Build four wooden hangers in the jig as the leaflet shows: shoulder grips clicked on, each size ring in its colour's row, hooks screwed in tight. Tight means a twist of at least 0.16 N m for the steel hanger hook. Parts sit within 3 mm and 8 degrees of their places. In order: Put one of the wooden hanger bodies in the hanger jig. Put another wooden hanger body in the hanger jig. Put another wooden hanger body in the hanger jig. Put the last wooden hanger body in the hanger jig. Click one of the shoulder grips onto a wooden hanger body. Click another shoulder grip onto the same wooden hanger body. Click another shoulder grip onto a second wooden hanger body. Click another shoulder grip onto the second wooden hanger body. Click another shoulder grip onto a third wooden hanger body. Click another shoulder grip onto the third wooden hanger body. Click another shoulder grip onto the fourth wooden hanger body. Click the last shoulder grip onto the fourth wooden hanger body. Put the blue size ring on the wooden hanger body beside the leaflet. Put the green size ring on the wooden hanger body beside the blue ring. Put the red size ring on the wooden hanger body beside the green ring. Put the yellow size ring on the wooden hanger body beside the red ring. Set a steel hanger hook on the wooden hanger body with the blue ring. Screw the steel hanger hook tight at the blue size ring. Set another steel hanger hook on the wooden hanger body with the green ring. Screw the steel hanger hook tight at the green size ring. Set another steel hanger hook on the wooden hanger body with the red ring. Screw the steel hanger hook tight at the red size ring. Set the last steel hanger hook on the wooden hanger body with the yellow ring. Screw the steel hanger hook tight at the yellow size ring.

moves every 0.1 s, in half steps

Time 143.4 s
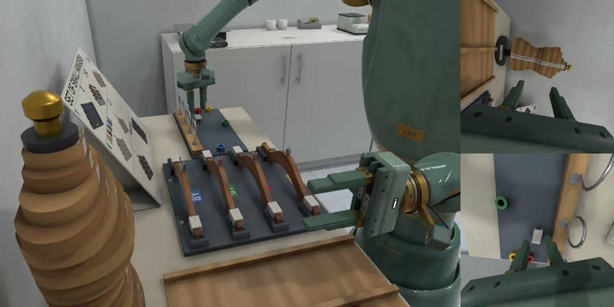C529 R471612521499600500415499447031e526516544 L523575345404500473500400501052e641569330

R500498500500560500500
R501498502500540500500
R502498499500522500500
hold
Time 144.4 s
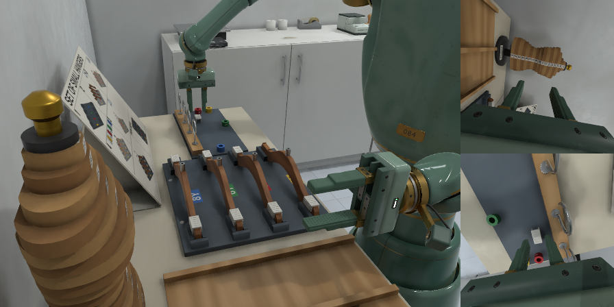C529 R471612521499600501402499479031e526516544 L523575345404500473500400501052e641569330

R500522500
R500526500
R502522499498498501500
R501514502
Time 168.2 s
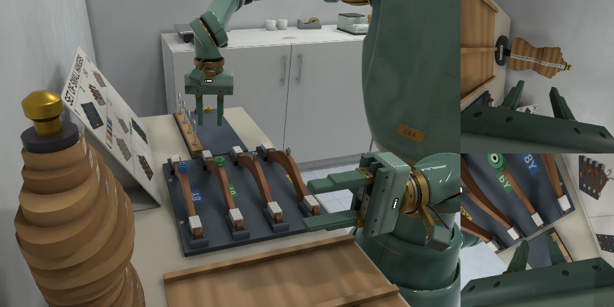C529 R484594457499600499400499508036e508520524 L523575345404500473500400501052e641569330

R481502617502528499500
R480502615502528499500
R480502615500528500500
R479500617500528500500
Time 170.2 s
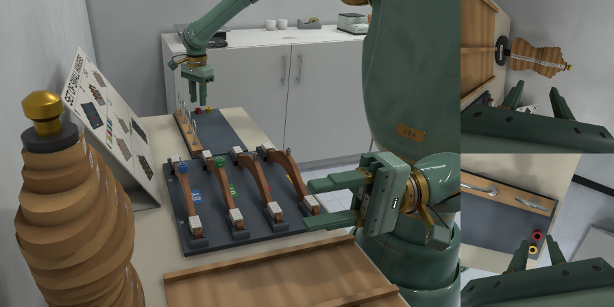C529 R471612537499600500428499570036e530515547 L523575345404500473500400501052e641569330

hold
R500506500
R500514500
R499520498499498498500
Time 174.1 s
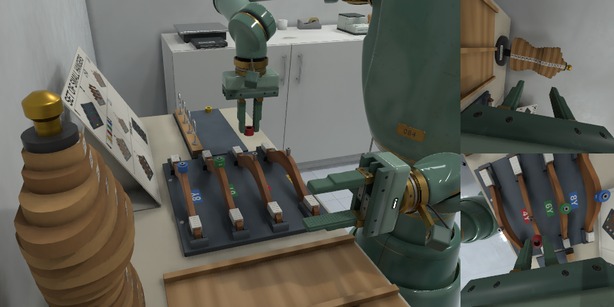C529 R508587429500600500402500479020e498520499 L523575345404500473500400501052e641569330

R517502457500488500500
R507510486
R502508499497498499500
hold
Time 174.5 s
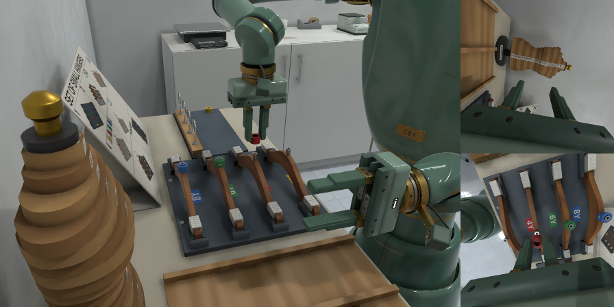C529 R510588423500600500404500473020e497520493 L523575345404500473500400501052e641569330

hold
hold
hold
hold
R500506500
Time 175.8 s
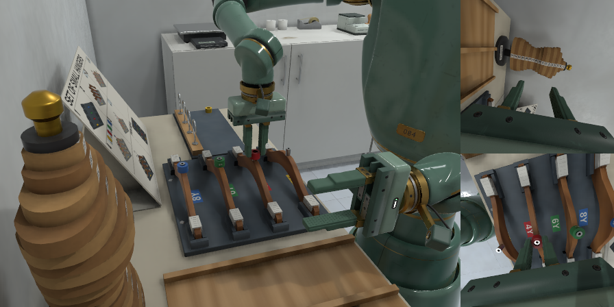C529 R510598422500600500404500473020e498526491 L523575345404500473500400501052e641569330

R501512502
hold
R500502500500502500500
hold
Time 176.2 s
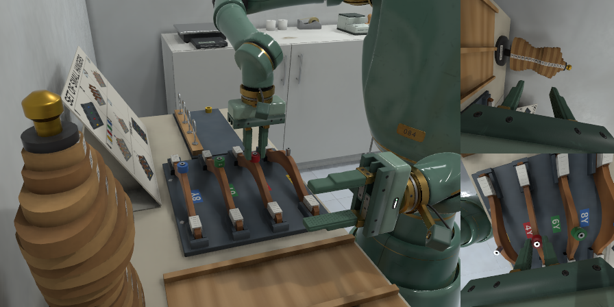C529 R510599422500600500404500473020e498527491 L523575345404500473500400501052e641569330

hold
R501502502500500500512
hold
R500498500
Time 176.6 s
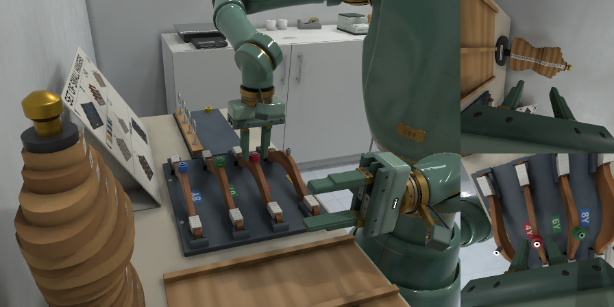C529 R510600423500600500404500473032e498527491 L523575345404500473500400501052e641569330

R500494500
R501492502
R500490504
R500478513
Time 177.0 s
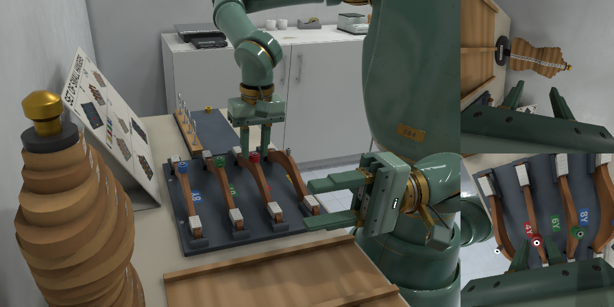C529 R510598423500600500404500474032e498526492 L523575345404500473500400501052e641569330

R496470530501498502503
R488480565
R482494594502498499500
R475506608
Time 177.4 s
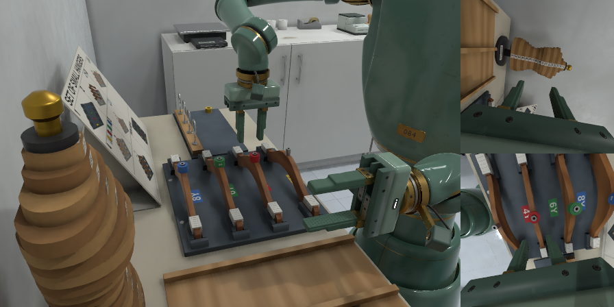C529 R508594433499600500404499473035e501523506 L523575345404500473500400501052e641569330

R471512610
R470514611
R470512611
R470512611
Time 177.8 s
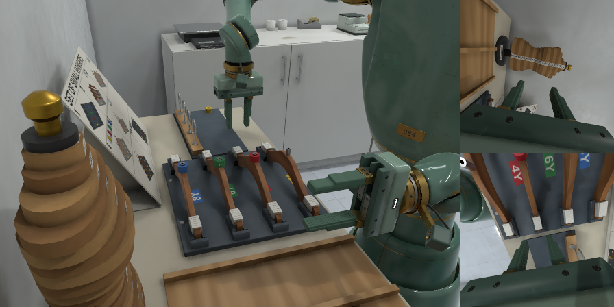C529 R501597461500600500404500472035e512520529 L523575345404500473500400501052e641569330

R469514609
R470514611
R470512613500500500500
R468512612
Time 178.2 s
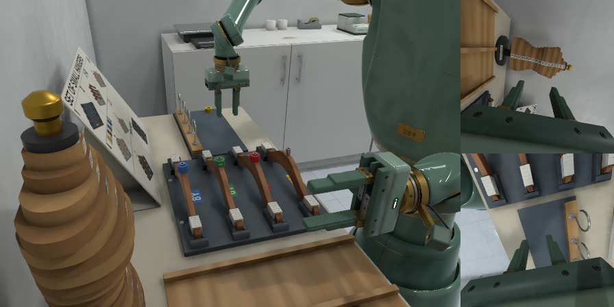C529 R494600485500600500404500472035e526516544 L523575345404500473500400501052e641569330

R468514612
R469514609e542490529
R470512611e540494525
R469512609e533498520
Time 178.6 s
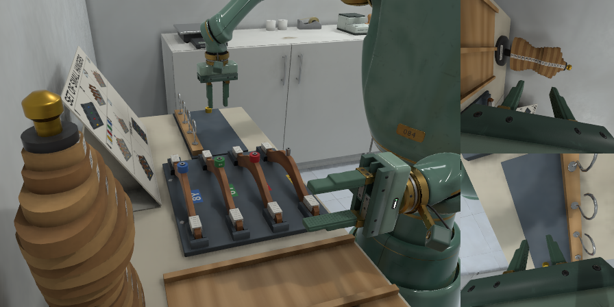C529 R487603510500600500404500472035e536513551 L523575345404500473500400501052e641569330

R470514611e524498513
R470514606
R474514600
R481518568
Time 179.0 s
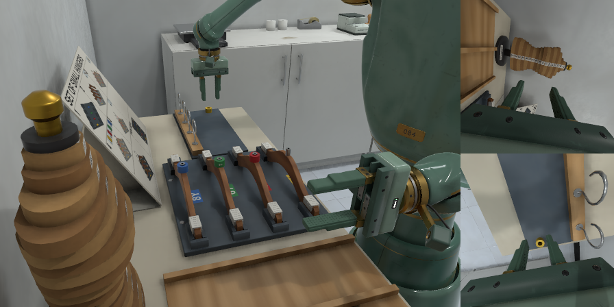C529 R481606534500600500404500472035e539512552 L523575345404500473500400501052e641568330

R489524538
R493522514
R499516503
R502508499
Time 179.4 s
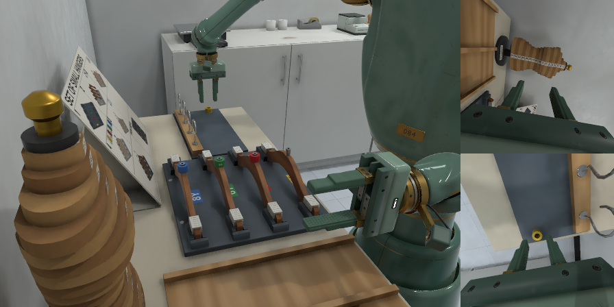C529 R479611539500600500404500472035e537513551 L523575345404500473500400501052e641569330

hold
R500500500
hold
hold
hold
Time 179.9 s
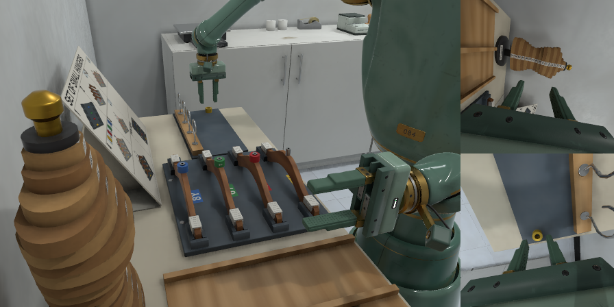C529 R479612539499600500404500472035e536513551 L523575345404500473500400501052e641569330

R500506500
R499516498500498500500
R499522498
R499526498
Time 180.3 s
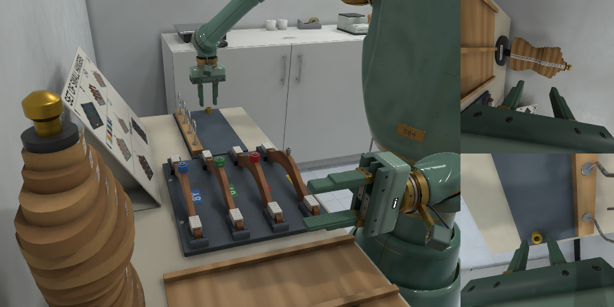C529 R479615539500600500404500471035e534514550 L523575345404500473500400501052e641569330

R502524499
R500516500
hold
hold
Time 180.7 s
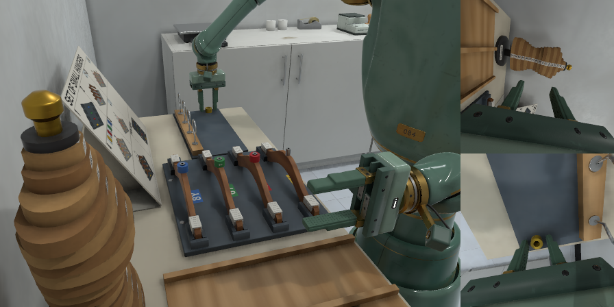C529 R479619539500600500404500471035e532515548 L523575345404500473500400501052e641569330

R501498502500500500476
hold
R502500499
hold
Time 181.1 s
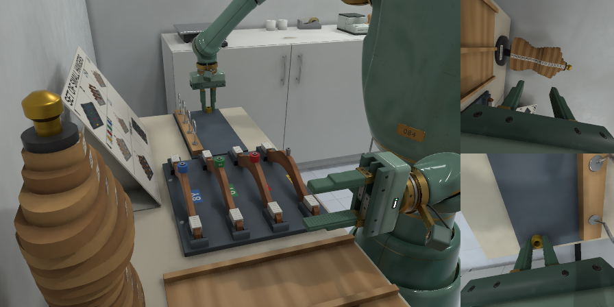C529 R479619539500600500404500471020e532515548 L523575345404500473500400501052e641569330

hold
hold
R500486500
R502470495
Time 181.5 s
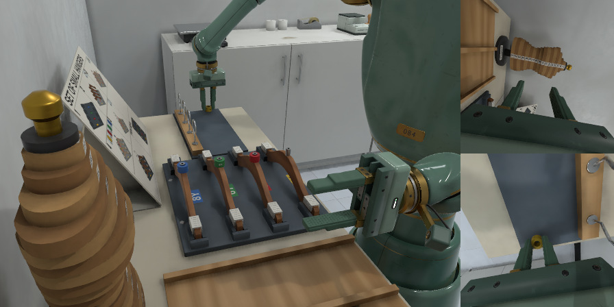C529 R479617539500600501404500471020e533515549 L523575345404500473500400501052e641569330

R514462469
R526462442
R538466416e521496512
R546472399499502498500
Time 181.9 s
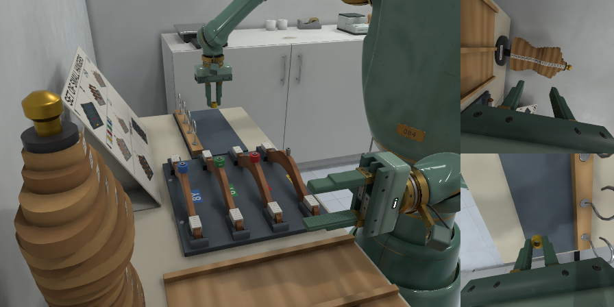C529 R486609524499600501404499471020e538513552 L523575345404500473500400501052e641569330

R548474394
R548474394
R549474391
R550474393
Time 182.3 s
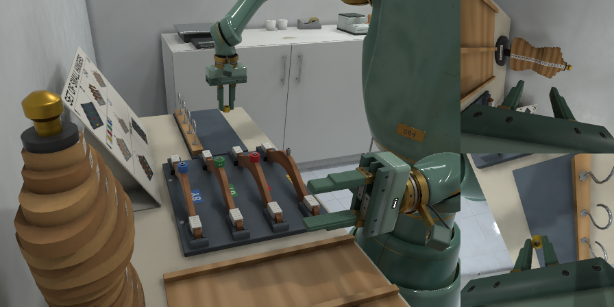C529 R496603500499600501404500472020e536512550 L523575345404500473500400501052e641569330

R549474391
R549474391
R549474391499502498500
R549474391
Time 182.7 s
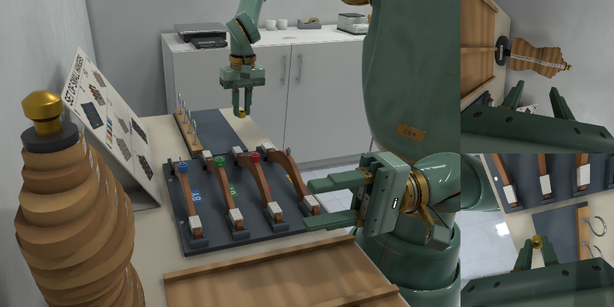C529 R506597476500600501404500473020e525516543 L523575345404500473500400501052e641569330

R548476394
R546474395e430522420
R548474394e429514407
R549474396e434510394
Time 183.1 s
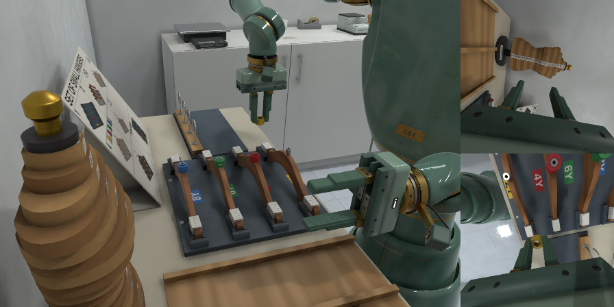C529 R517592453500600500404500473020e509521525 L523575345404500473500400501052e641569330

R553474396e441506382
R554474398
R549480411
R540490429
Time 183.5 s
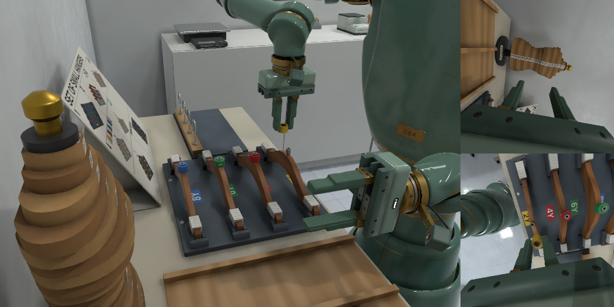C529 R528587432500600501404500473020e498521499 L523575345404500473500400501052e641569330

R523502459
R509508485
R504508498498500501500
hold
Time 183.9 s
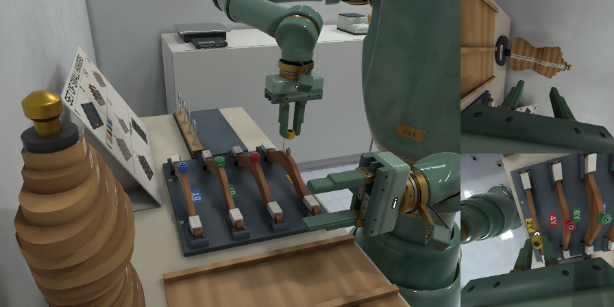C529 R530588428500600500404500473020e497522491 L523575345404500473500400501052e641569330

hold
hold
hold
R499506503
R500516500
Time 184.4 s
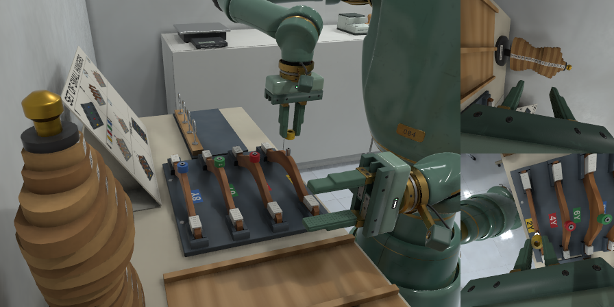C529 R530589428500600500404500473020e497523492 L523575345404500473500400501052e641569330

R500524500
R500528500
R501524502
R501520502
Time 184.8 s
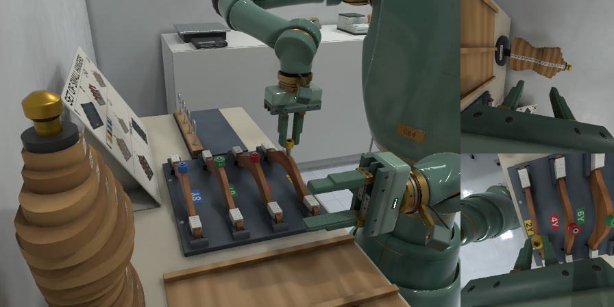C529 R530594428500600500404500473020e498526491 L523575345404500473500400501052e641569330

R500522500499502498500
R502522499
R500518500
R500512500
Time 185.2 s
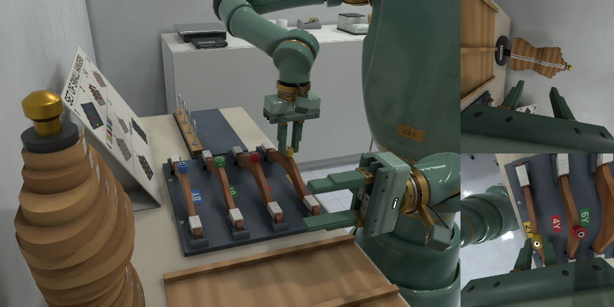C529 R530599428501600500404501474020e498529492 L523575345404500473500400501052e641569330

hold
hold
hold
R501502502500500500513
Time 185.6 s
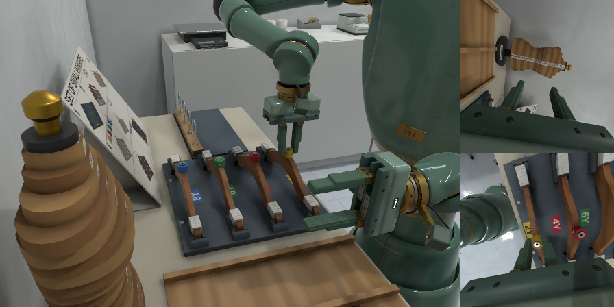C529 R530600428501600500404501474023e498529491 L523575345404500473500400501052e641569330

R501500502
hold
R502494499
R502492499
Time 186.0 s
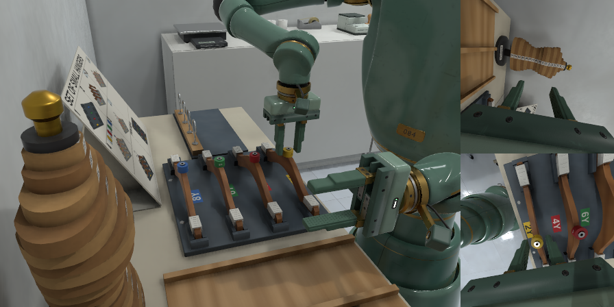C529 R530599428501600500404501474033e498529491 L523575345404500473500400501052e641569330

R499488503498500501497
R487476510
R471466522
R445474543
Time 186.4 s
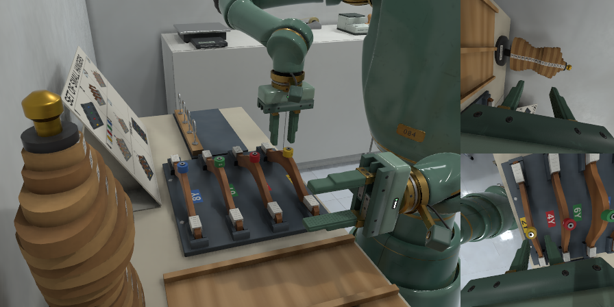C529 R525594432500600499404500474030e499526496 L523575345404500473500400501052e641569330

R421486563
R409492570
R407494571503500501500
R407496571
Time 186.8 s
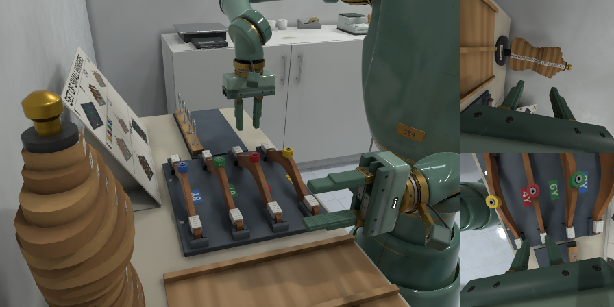C529 R505592447500600500404500473030e504522516 L523575345404500473500400501052e641569330

R405494570
R407494571
R407494571
R408496569
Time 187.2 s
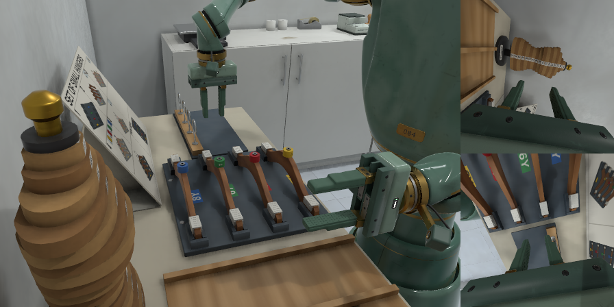C529 R484591463500600500404500474030e511519527 L523575345404500473500400501052e641569330

R415498563
R439508545
R466518527
R484520509
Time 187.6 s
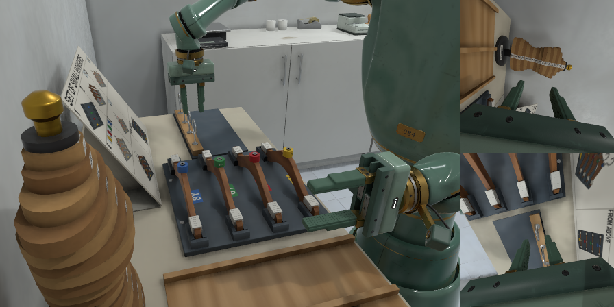C529 R473593472500600500404500473030e512519530 L523575345404500473500400501052e641569330

R496518502
hold
hold
hold
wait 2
